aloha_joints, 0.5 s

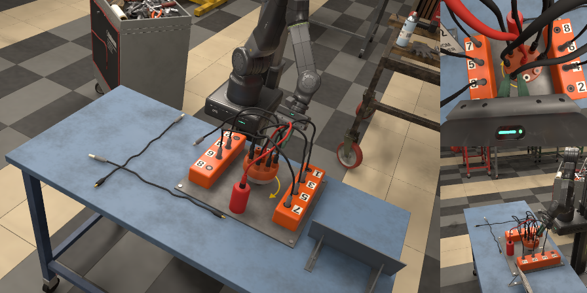R joints -57 28 112 -49 36 102, 417 291 173, 49 -5 -87, -10 -99 0, 14. Torso joints 500. Base. Camera 1569 529 1028, -73 -29 -62, -46 88 14
[-0.996, 0.485, 1.958, -0.855, 0.626, 1.789, 0.13, 0.500, 0.000, 0.000, 0.000]

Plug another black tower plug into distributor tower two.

[-0.984, 0.491, 1.950, -0.859, 0.629, 1.777, 0.00, 0.500, 0.000, 0.000, 0.000]
